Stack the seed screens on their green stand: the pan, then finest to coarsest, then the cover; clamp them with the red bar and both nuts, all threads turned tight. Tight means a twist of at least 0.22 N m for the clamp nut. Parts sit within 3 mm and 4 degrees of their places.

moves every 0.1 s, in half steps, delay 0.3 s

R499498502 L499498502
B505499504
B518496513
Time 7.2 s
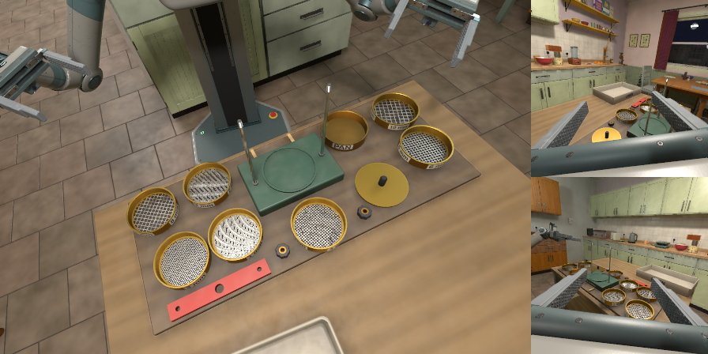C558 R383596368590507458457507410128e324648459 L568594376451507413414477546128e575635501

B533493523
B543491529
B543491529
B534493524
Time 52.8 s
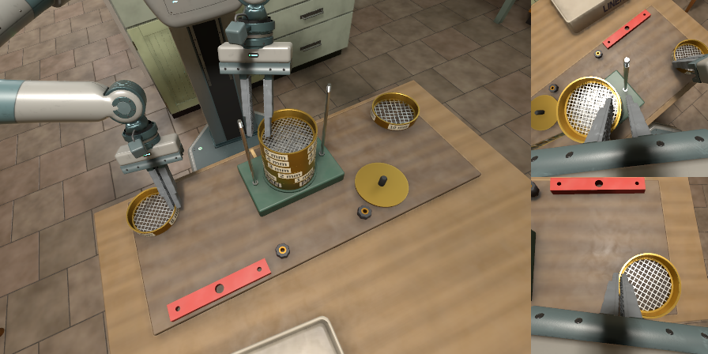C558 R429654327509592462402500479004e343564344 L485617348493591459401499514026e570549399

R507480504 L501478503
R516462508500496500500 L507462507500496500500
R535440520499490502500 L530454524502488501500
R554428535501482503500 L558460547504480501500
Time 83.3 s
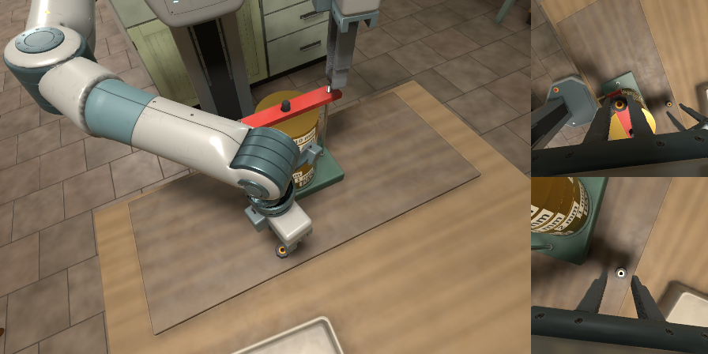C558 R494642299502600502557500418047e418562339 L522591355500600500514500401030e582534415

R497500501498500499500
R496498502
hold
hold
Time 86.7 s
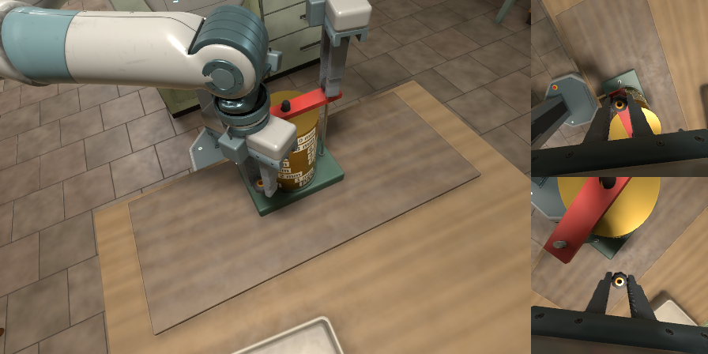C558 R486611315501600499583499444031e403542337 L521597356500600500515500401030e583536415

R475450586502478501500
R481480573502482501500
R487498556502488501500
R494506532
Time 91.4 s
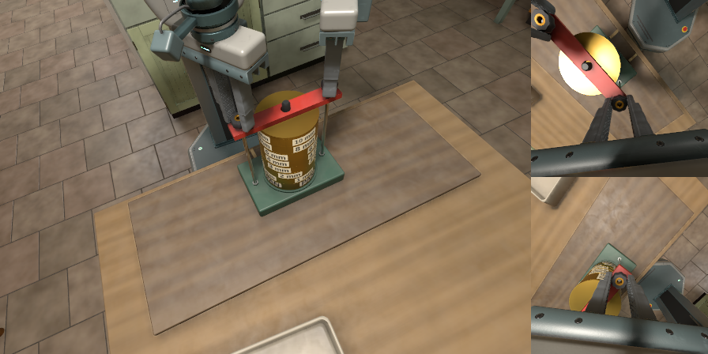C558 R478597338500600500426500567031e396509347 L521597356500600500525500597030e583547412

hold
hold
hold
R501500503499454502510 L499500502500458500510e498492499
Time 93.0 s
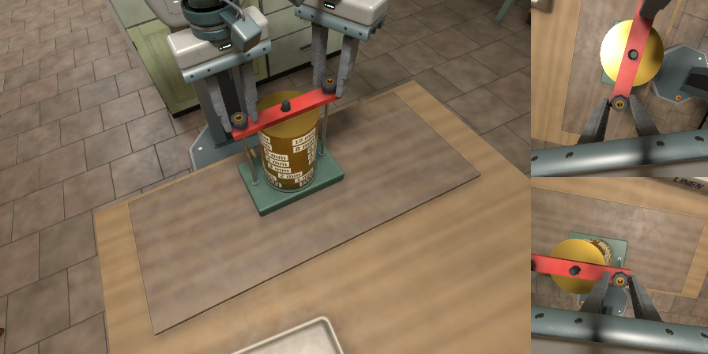C558 R479597338500600500414500449040e394518343 L521597357500600501420500559040e583542413

R499498502500368500500 L499496502500374500500e498480503
R499498502500368500500 L499498502500374500500
R496500502500368500500 L498498503498374499500
R497500501500370500500e503526492 L496498502498374499500
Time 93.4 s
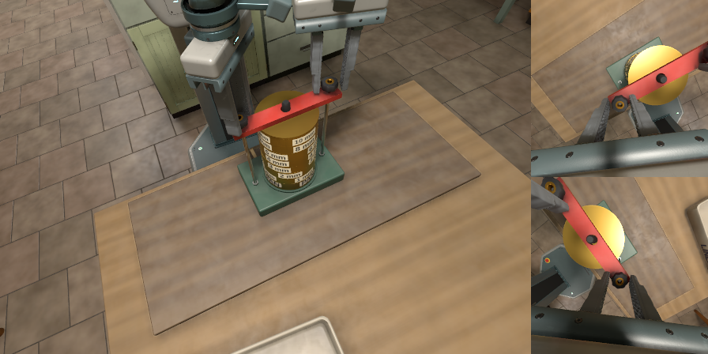C558 R479597338499600500477500403040e394523340 L521597356500600500401500486040e582539414

R496498502500368500500 L496498502500374500500
R499498502500368500500 L499498502500376500500
R499498502499368502500 L499498502500376500500e496480502
R499500502501368503500 L499498502500376500500
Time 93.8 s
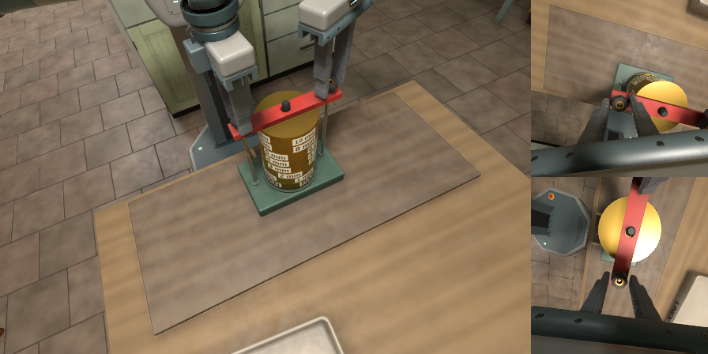C558 R478597338500600500555500417040e394529339 L521597357500600500439500421040e582535415

R498498503501376503500 L499498502500382500500
R498498503500414500500 L499496502498416499500
R499498502500456500500
hold
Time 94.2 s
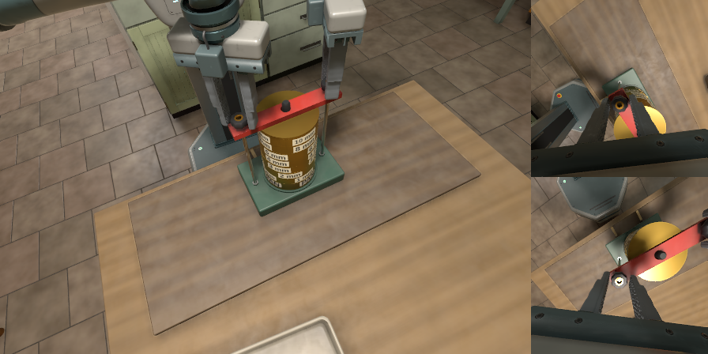C558 R479597338499600500599501483040e394533338 L521597356500600500511500401040e582531415

hold
hold
R496498502500506500495 L497498501500504500495
R496498502500516500500 L496498499500514500500
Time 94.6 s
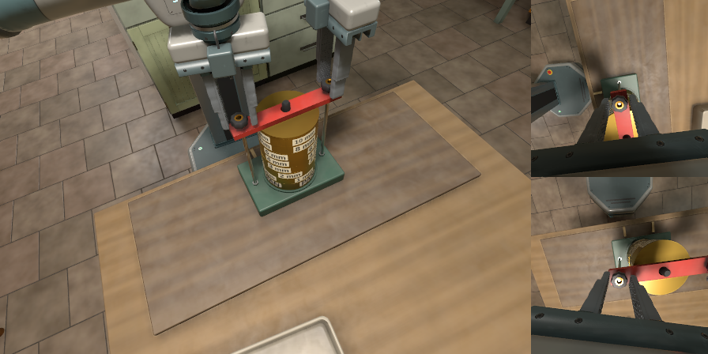C558 R479597338499600500599501512040e394535337 L521597356500600500538500408040e582529416

R496498502498552499495 L494498501500552500495
R498498503498590499500e499484504 L494500501500592500495
R498498503498618499495 L497500501500618500495
R498498503500628500500 L500500500500628500495e500520493
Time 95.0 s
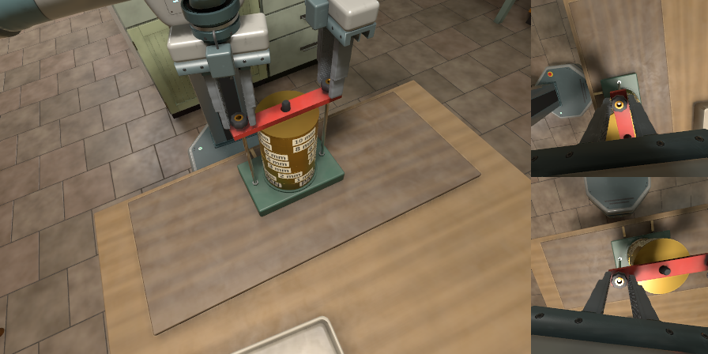C558 R478597338499600500600501506031e394535337 L521597356500600500533500405033e581530416

R498498503501632498495 L498500499500630500500
R496498502498632499500e500474507 L498500499500632500495
R496498502498632499500 L498500499500630500500
R496498502498630499500 L498500499500630500500
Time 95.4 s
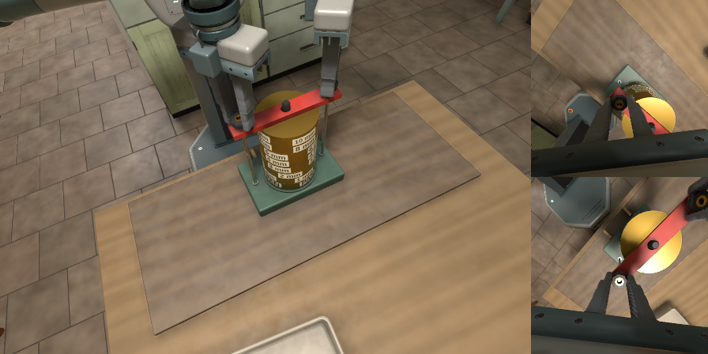C558 R479597338499600500580501440030e394531338 L520597357500600500463500407030e582533415

R498498503498630499500 L498500499500630500500
R498498503498630499500e503472509 L498500499500632500500
R498498503498632499500 L497500498500632500500
R498498503496632499500 L497500498500632500500e497518491
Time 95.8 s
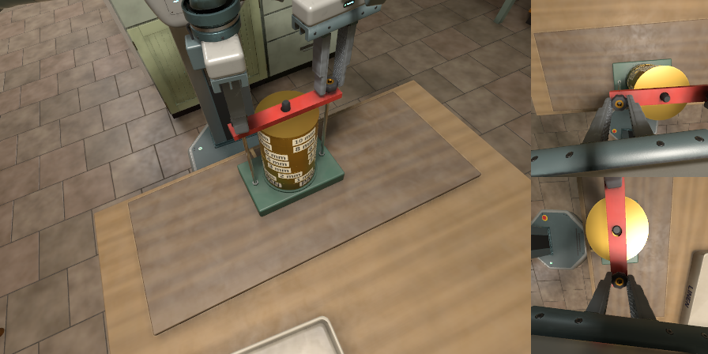C558 R479597338499600500511501401030e394527339 L521597357500600500407500462030e582536414

R498498503496632499500 L497500498500630500500
R498498503497630501500 L497500498500630500500
R498498503497630501500e509464515 L497500498500630500500
R498500503497630501500 L494500498500632500500
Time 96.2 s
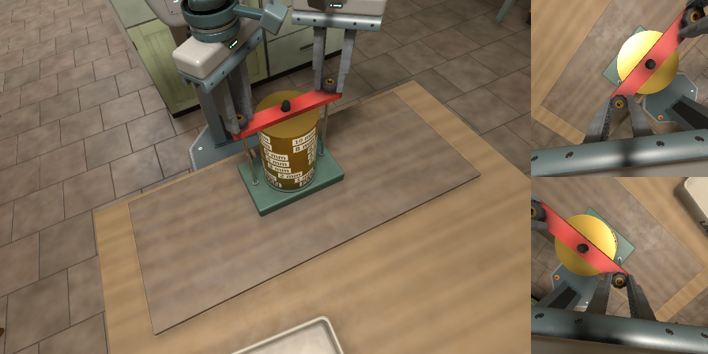C558 R479597338499600501436500423030e394522341 L521597357500600500409500541030e583540413

R498500503497632501500 L494500498500632500500
R498500503497632501500 L494500498500632500500e495512492
R498500503499632502500 L494500498500632500500
R498500503499630502500 L494500498500632500500
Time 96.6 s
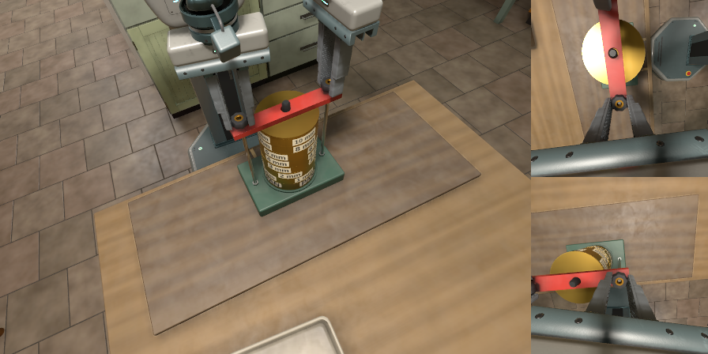C558 R479597338500600501400500493030e394516343 L521597357500600500466500594030e583543413

R498500503499630502500e521458523 L494500501500632500500
R498500503499624502500 L494500501500624500500
R498500503499586502500 L494500501500586500500
R498500503499544502500
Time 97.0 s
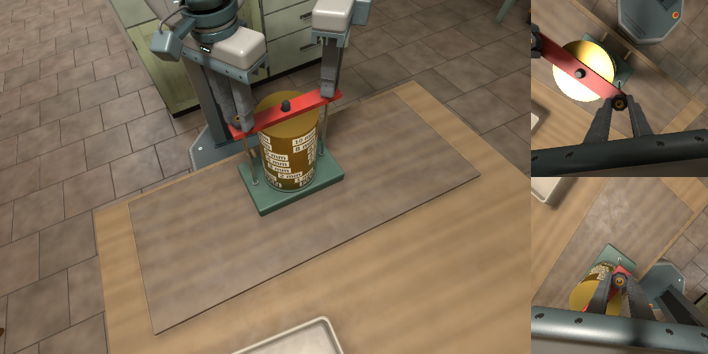C558 R478597338500600500426500568030e396510346 L521597356500600500545500589030e582545412

L494500501500514500500
hold
hold
R498500503500452500510 L494500501500454500510e498470503
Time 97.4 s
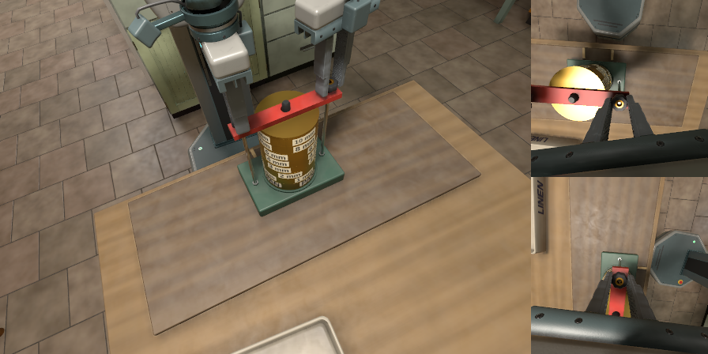C558 R478597338500600500466500594030e398504350 L521597356500600500581500559030e582547411

R498500503500408500500 L494500501500408500500
R496498502500376500500 L496498502498376499500e498464506
R497498501499370502500 L497498501498368499500
R499498502499368502500 L499498502500368500500
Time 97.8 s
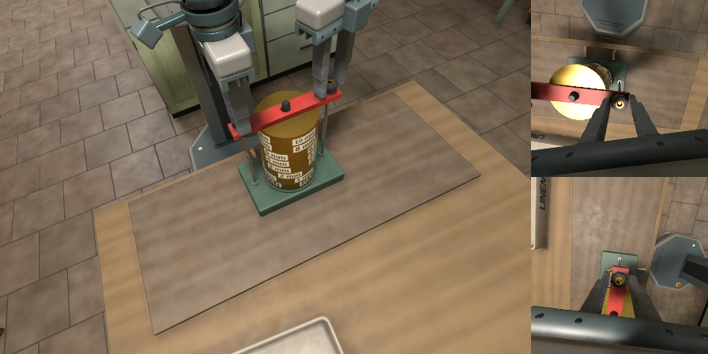C558 R479597338500600500453500588040e398504350 L521597356500600500573500569040e582546412

R499498502501368503500 L499498502499368502500e498482503
R499498502502368501500 L499498502500368500500
R497498501502368501500e496538483 L498498503500368500500
R497498501500368500500 L498498503500368500500
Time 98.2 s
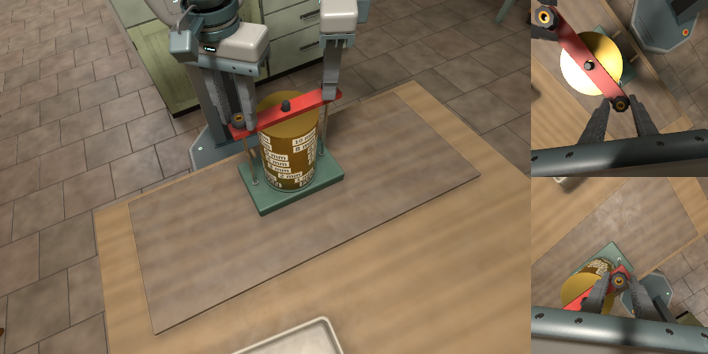C558 R478597338499600499404500528040e396511346 L520597356500600500501500600040e582541413

R497500501500368500500 L498498503498368499500
R498500503500368500500 L499498502498368499500
R498500503500368500500 L497498501498368499500e496480502
R499498502500368500500 L497498501500368500500
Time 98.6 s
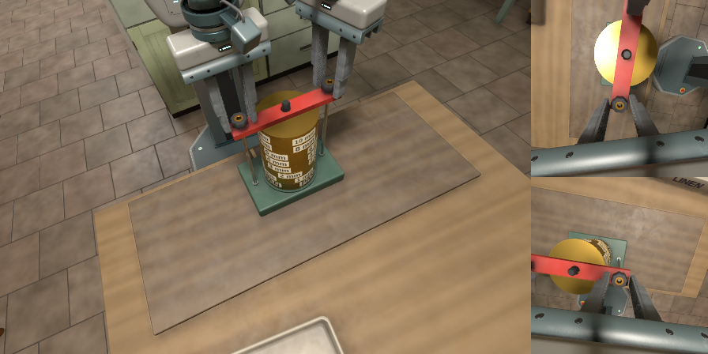C558 R478597338499600500414499449040e394518343 L520597356500600501428500569040e582537414

R497498501502368501500e502530489 L499498502500368500500
R499498502502370501500 L499496502500368500500
R499498502502370501500 L498498503500368500500
R499498502500368500500 L499498502498368499500e493476503
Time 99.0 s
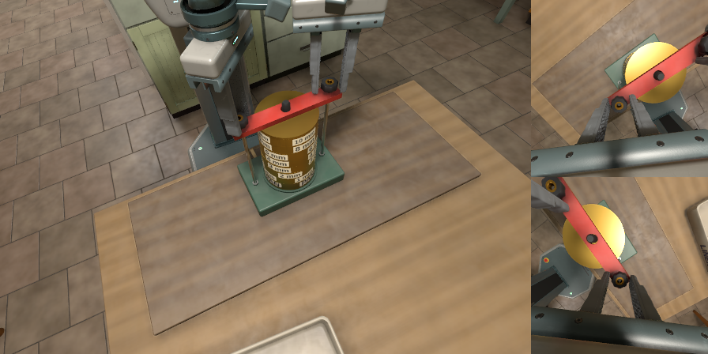C558 R478597338500600499478499402040e394524340 L520597356500600500400500495040e582534414

R498498503500368500500 L499498502498368499500
R498498503500368500500e504524493 L499498502498368499500
R496500502500368500500 L496496502500368500500
R499498502500368500500 L498498503500368500500
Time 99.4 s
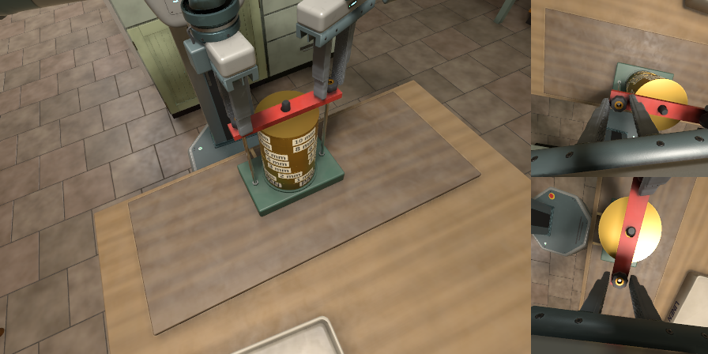C558 R479597338500600500556500417040e394529339 L521597356500600500435500424040e581530415

R499500502499376502500 L499498502500376500500
R499500502499414502500 L499498502500414500500
R499498502500456500500
hold
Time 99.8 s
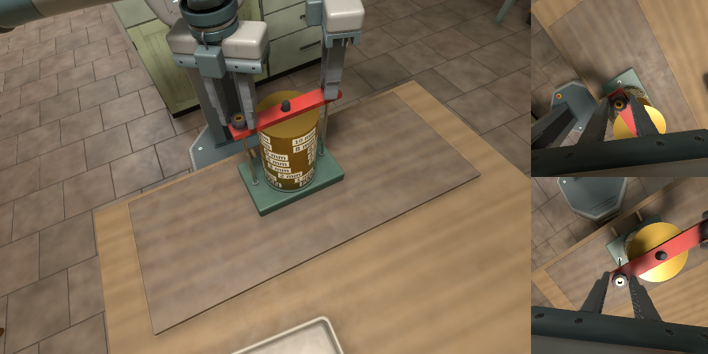C558 R478597338500600500599500483040e393533337 L521597356500600500511500401040e580525416

R497498501500498500500 L496498502500498500500
hold
hold
R498498503500504500495 L499498502500504500495
